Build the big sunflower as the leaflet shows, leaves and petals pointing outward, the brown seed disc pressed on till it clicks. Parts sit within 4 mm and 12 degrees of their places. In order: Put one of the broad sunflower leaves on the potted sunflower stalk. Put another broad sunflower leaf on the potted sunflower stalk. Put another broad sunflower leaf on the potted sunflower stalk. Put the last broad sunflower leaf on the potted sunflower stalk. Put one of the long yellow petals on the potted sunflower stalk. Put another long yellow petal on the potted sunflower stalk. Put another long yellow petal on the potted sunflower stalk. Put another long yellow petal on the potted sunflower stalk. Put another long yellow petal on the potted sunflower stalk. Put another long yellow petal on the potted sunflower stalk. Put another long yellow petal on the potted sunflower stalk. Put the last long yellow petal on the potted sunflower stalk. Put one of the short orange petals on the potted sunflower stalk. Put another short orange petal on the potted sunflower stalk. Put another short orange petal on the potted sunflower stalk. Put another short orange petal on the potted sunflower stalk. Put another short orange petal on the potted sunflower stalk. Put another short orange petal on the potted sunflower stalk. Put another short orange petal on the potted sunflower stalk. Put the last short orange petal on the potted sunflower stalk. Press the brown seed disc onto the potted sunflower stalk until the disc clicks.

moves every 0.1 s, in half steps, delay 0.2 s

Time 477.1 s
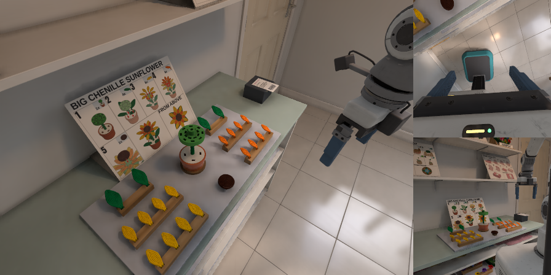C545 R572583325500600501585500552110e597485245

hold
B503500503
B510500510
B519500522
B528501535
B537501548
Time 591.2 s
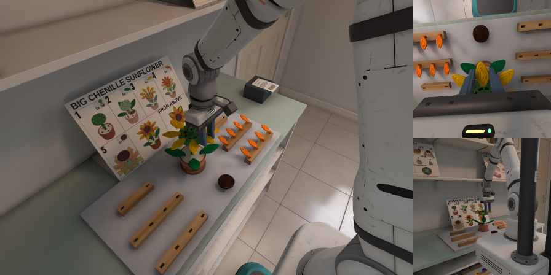C545 R502618364508600496440501420027e537497310

hold
R500498500500500500510
hold
hold
hold
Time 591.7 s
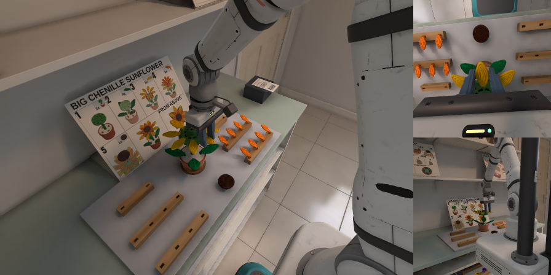C545 R502619364508600496440501420027e537498311

hold
R500492500
R500482500
R500470500
R500462500
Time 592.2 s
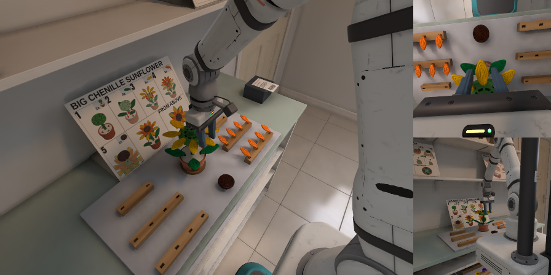C545 R502618364508600496440501420037e537498311

R506454511500494500500
R513454524500484500500
R522468538500462500500
R525488543499440501500
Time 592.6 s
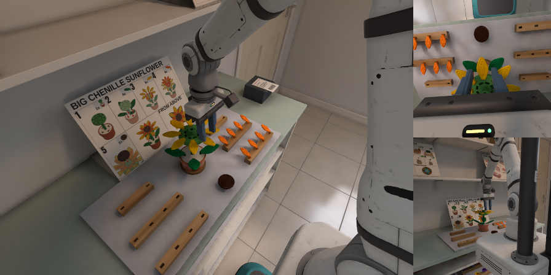C545 R502611364508600496441501419037e540495307

R522504543499426501500
R519512538500420500500
R518514534500418500500
R518516531500418500500
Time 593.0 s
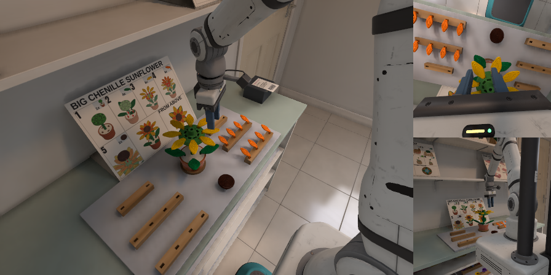C545 R506607373508600499475501403037e542495309

R516518529499420501500
R515520528499420501500
R512522528500418500500
R513524527500418500500
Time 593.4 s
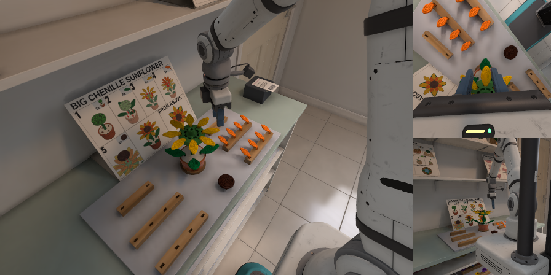C545 R510610379507600503532501405037e542497313

R513526524500418500500
R512526522499418501500
R510528521499418501500
R509528520500420500500
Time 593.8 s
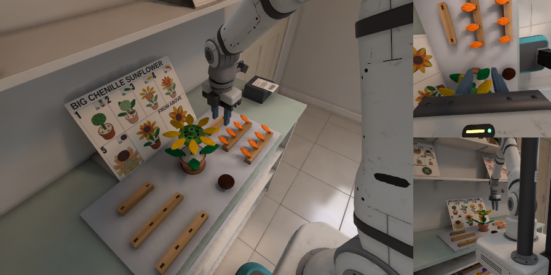C545 R513615385504600507579501439037e543499317

R507530518500420500500
R509530517500418500500
R507532515500418500500
R507532515500418500500
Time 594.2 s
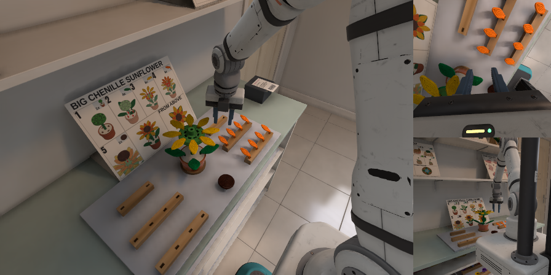C545 R515621389500600508600500492037e543502321

R507536513500418500500
R507542513500420500500
R507556510499430499500
R506568511500444500500
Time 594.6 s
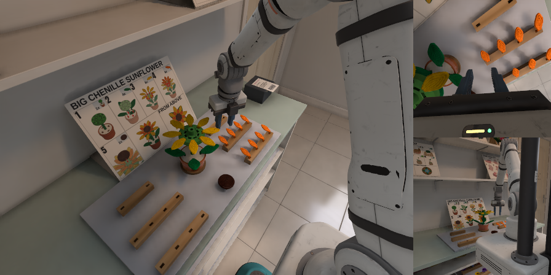C545 R516628392496600507587500549037e543505327

R506564508500466500500
R503550506
R501530501
R500516500
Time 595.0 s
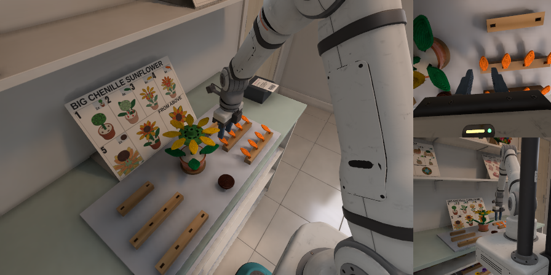C545 R517641395495600504561500579037e542512335

hold
hold
hold
R499508501500500500494
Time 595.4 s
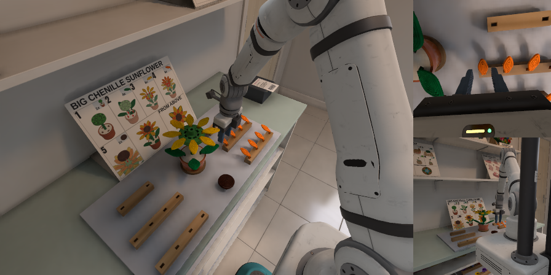C545 R518645395495600504561500579037e541515338

R499516504
R499520504
R500518503
R500516500
R500514500
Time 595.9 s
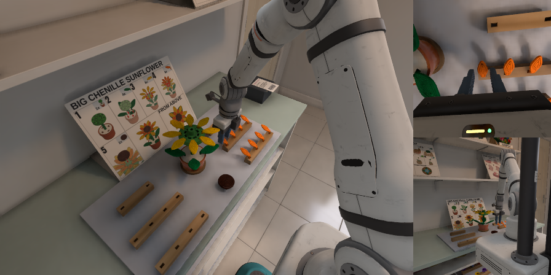C545 R517648395495600504561500580031e540517339

hold
hold
hold
hold
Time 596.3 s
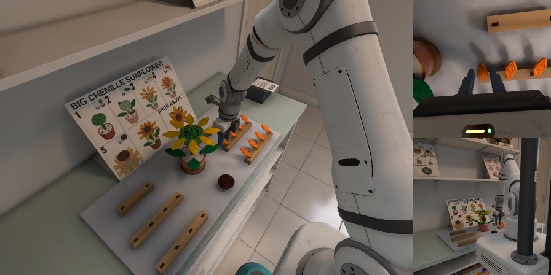C545 R517651396495600504561500579031e540518341

R500500500500498500469
hold
hold
hold
R500498500
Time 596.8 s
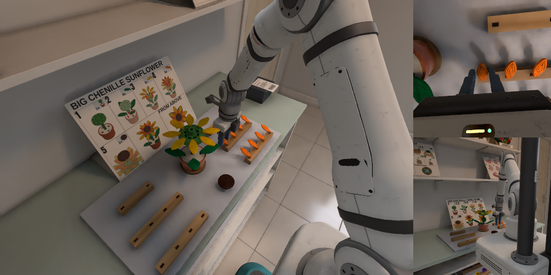C545 R517651396495600504560500580023e540518341

R500492500
R500482500
R500468500
R500456500
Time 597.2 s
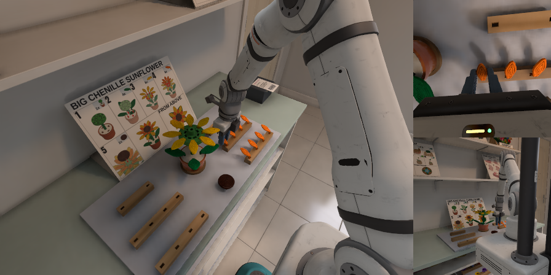C545 R517650396495600504560500580022e540518341

R500440500500502500500
R499420499499504501500
R494396497500510503500
R489382497503518503500
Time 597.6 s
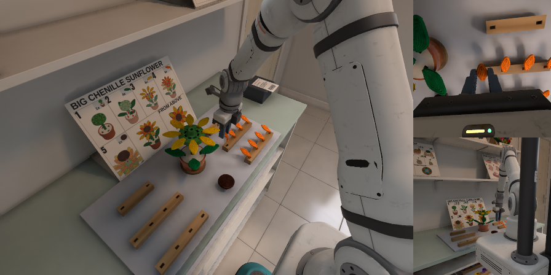C545 R517639396494600505561500579022e542513336

R479378493504524504500
R470380488504526504500
R454390481504526504500
R437406473504526504500
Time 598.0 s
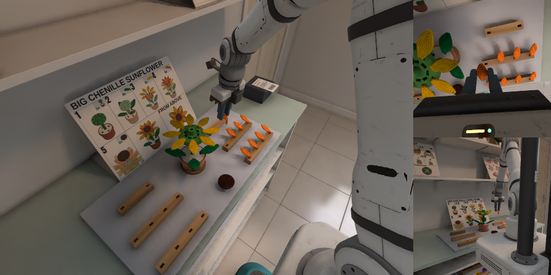C545 R514616394492599508571500571022e545502324

R417442465504524504500
R407480458504522504500
R409520460503516503500
R420544462501508501500
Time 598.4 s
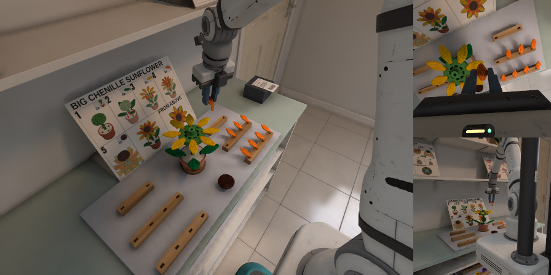C545 R500599388491599512582500557022e545496311

R443550473
R467540485
R487524493
R496512496
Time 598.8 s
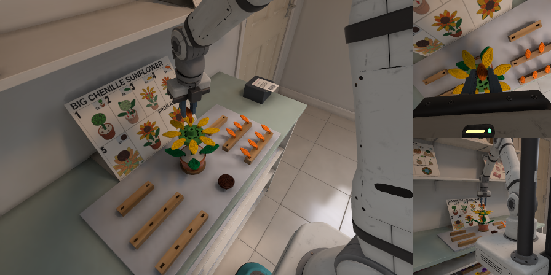C545 R485607381492599514585500552022e537498311

hold
hold
R501500501500502500500
hold
hold
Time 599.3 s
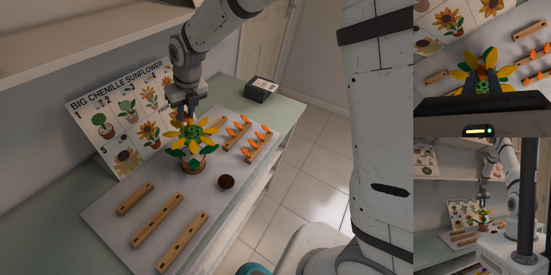C545 R484610381491599514585500552022e535499312

hold
R499504499
R497508500497500500500
R497512500
R499510501
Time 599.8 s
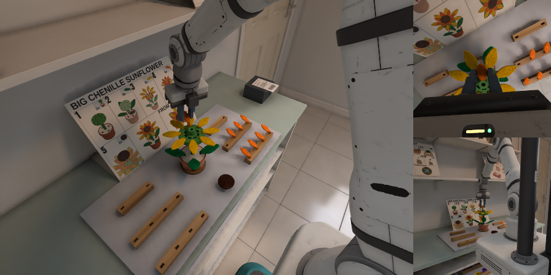C545 R484610381491599514586500551022e535499312

R501508499
R503506500
R501506499
R499504499
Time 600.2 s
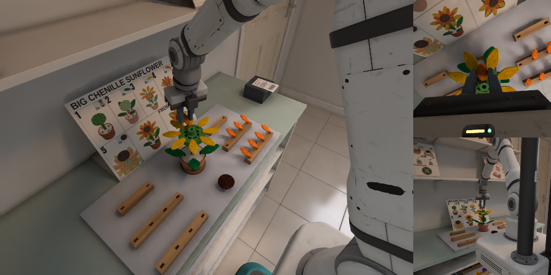C545 R484612381491599513586501551022e534500313

R499506499
R500508500
R503512500
hold
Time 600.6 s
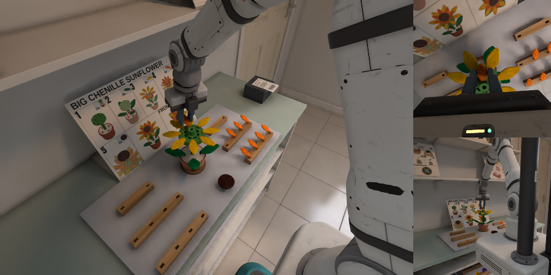C545 R484613381491599513586501551022e534501314

R500504500
hold
hold
R500498500500500500510
